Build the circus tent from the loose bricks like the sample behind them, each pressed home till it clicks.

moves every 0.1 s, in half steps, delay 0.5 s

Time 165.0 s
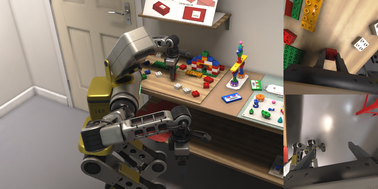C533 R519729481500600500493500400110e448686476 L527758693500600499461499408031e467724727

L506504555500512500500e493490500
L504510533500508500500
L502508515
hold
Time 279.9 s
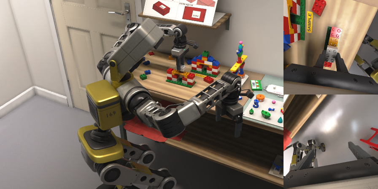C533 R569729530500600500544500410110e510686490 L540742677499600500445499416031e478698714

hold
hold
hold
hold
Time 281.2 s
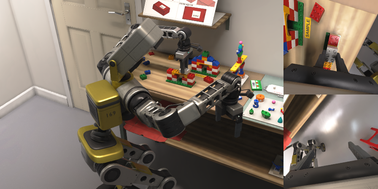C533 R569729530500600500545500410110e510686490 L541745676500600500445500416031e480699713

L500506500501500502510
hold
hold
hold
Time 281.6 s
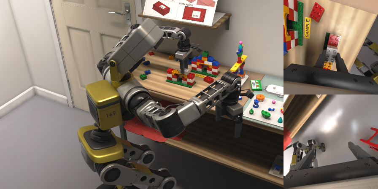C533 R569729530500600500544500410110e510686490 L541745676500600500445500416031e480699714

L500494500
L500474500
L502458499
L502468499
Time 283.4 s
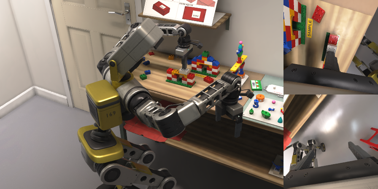C533 R569729530500600500544500410110e510686490 L541740676500600500445500416000e480697712

L500522500
L501506502
L500492500
L500488500
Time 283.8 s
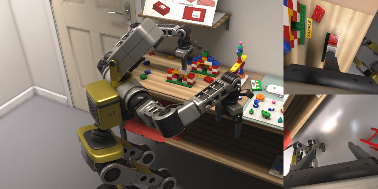C533 R569729530500600500545500410110e510686490 L541742676501600500445501416000e480697713

hold
hold
hold
L486498511500502500540
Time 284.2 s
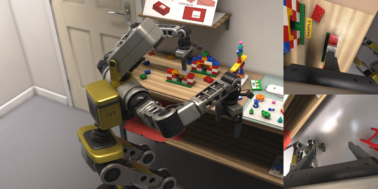C533 R569729530500600500545500410110e510686490 L541742676500600500445500416000e480697713

L467498527500502500540
L447498544500504500535
L435502554500506500500
L428512559
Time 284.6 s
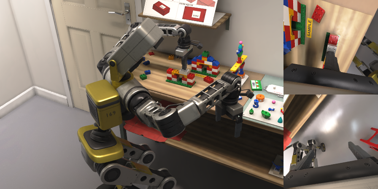C533 R569729530500600500544500410110e510686490 L541741676500600500445500416000e480696713

L431522559500502500500
L444528554500504500500
L463528546500504500500
L497536544499508498500
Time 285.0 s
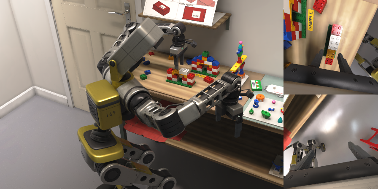C533 R569729530500600500545500410110e510686490 L531741685500600500442500418047e469698719

L526542545497514499500e499514503
L547538553497522499500e518508498
L560526559497530495500
L566518565497536495500
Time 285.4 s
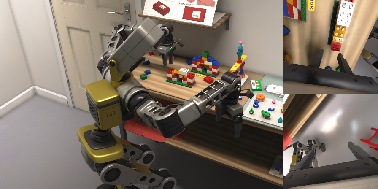C533 R569729530500600500544500410110e510686490 L518746697501600500441500420047e453704725

L568512568495536496500
L569508570495532496500
L569504570498530497500
L571500562504536500500
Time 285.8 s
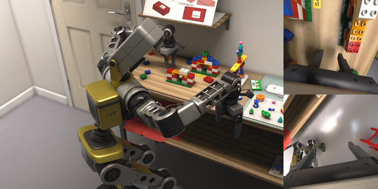C533 R569729530500600500544500410110e510686490 L527754708502600497428500430047e456707725

L570498548511540503500
L555496532511532503500
L536496520508522502500
L518498510506512501500
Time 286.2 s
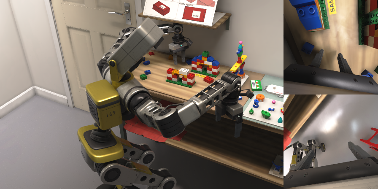C533 R569729530500600500545500410110e510686490 L544756726503600493412499453047e469709722

hold
hold
hold
hold
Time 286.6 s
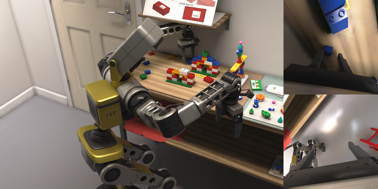C533 R569729530500600500545500410110e510686490 L554755732500600498404500473047e485708712

hold
L502516499
L502532499
L500534500
L500526500
L500516500
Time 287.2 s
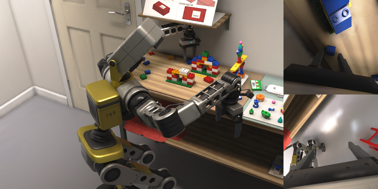C533 R569729530500600500544500410110e510686490 L554755732500600500403500474047e486708711

L498508501500498500460
L498502501500498500460
L500500500500500500460
L502500499500500500490
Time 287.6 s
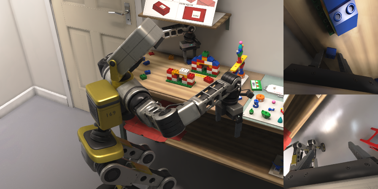C533 R569729530500600500544500410110e510686490 L555761732500600500403500474047e486711712

L500498500500500500490
L499492498500500500490
L499486494500498500500
L494484487499494498500
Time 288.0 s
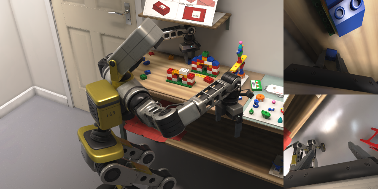C533 R569729530500600500545500410110e510686490 L555763732500600500404500473031e486712712

L492486479499488498500
L485490465497482499500
L480492449496476500500
L473494430494466499500
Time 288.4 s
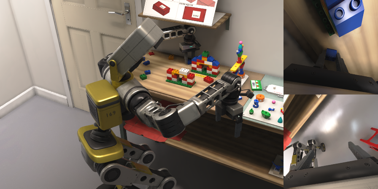C533 R569729530500600500545500410110e510686490 L555762732500600500404500473031e485711712

L467496417493460497500e454490524
L473498422493462497500
L482498436493468497500
L494496452496478498500
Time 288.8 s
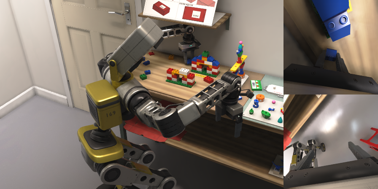C533 R569729530500600500544500410110e510686490 L552759725501600499407500463031e480710716

L504494465497486499500
L519492458500490500500
L532492445501488502500
L547488431504486502500
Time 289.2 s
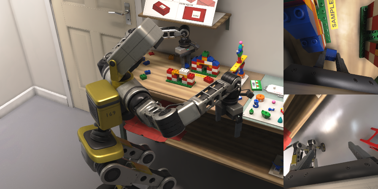C533 R569729530500600500544500410110e510686490 L546758709504600495421500439031e472708720

L555488426505486504500
L557488425505486504500
L550488429503488505500
L536490445502492503500
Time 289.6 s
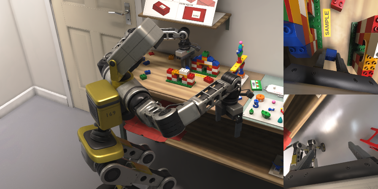C533 R569729530500600500545500410110e510686490 L548757699505600495428500430031e477707717

L524492462503494501500
L509492473
L500488474
L495482473
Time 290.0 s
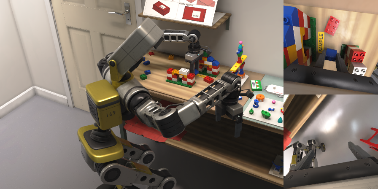C533 R569729530500600500545500410110e510686490 L561754681501600499437500422031e492705705

L489476471
L488476477497500499500
L486476485
L484478493500498500500
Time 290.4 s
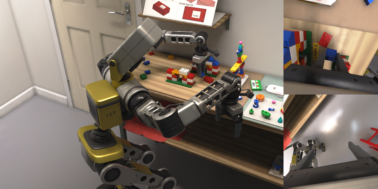C533 R569729530500600500545500410110e510686490 L564752674501600500439500421031e496703700

L480482498500496500500
L471486502500494500500
L463488504501494502500
L464494506501494502500e477488519
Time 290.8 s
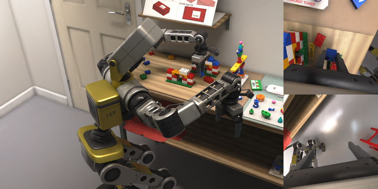C533 R569729530500600500544500410110e510686490 L562747669501600499439500421031e496701700

L469500507499494503500
L478504506499496503500
L488508503501498502500
L494506501
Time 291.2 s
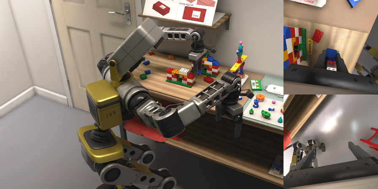C533 R569729530500600500545500410110e510686490 L556743669502600499442500419031e492698703

hold
hold
hold
hold
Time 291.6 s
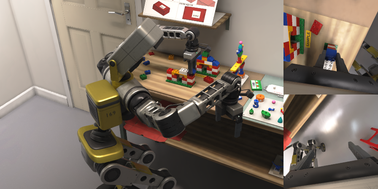C533 R569729530500600500545500410110e510686490 L550743670500600500445500417031e488698706

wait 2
L498508501
L497516502
L496512505
L496504505
L498506501
L502510499
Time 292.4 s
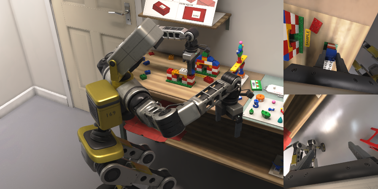C533 R569729530500600500544500410110e510686490 L550745670500600500445500417031e488698707

L502506499
L502504499500500500510
hold
hold
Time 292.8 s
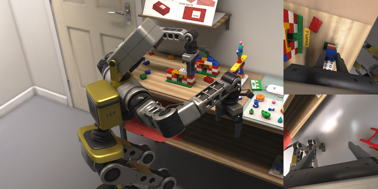C533 R569729530500600500544500410110e510686490 L549746671500600500445500417031e487699708

L500498500
L500494500
L498474501
L498456501
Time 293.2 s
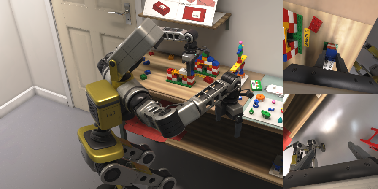C533 R569729530500600500545500410110e510686490 L549747671500600500445500416041e488699708

L498464501
L496488500
L498500501
hold
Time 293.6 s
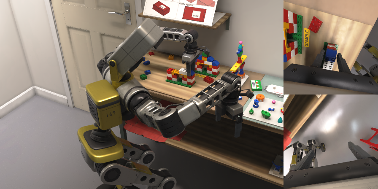C533 R569729530500600500545500410110e510686490 L549746671500600500445500416041e488698707

L500500500500500500460
hold
hold
hold
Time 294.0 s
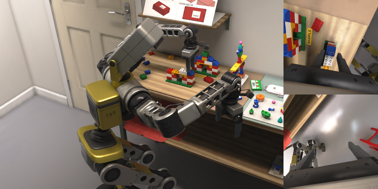C533 R569729530500600500544500410110e510686490 L549740671500600500445500416041e487696707

L500502500
L500512500
L500522500
L500526500
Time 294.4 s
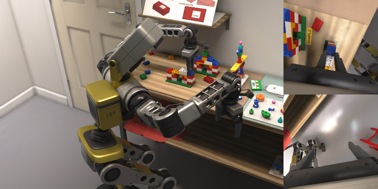C533 R569729530500600500544500410110e510686490 L549740671500600500445500416000e487696707

L500528500
L500526500
L500522500
L500508500
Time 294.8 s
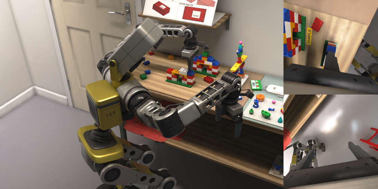C533 R569729530500600500545500410110e510686490 L549742671500600500445500416000e487697707

L500492500
L500488500
hold
hold
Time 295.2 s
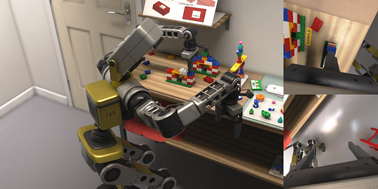C533 R569729530500600500544500410110e510686490 L549742671501600500445501416000e487697708

hold
L520494490500502500540
L540492480500504500540
L548502482500506500540
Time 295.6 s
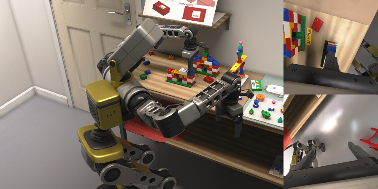C533 R569729530500600500545500410110e510686490 L549741671500600500445500416000e487697707

L546516490500508500519
L544542503500518500500
L544564515500528500500
L552562527500532500500
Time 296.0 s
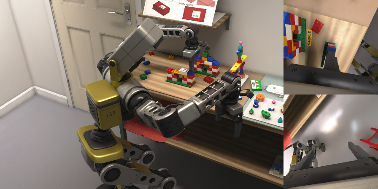C533 R569729530500600500544500410110e510686490 L553740669500600500444500417027e491696704

L559544534501532497500
L551528532501526497500
L536516525500518500500
L518506515
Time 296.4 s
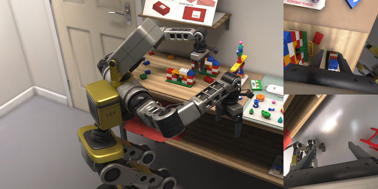C533 R569729530500600500544500410110e510686490 L563748669499600500433499426046e498701698

hold
L501500502
hold
hold
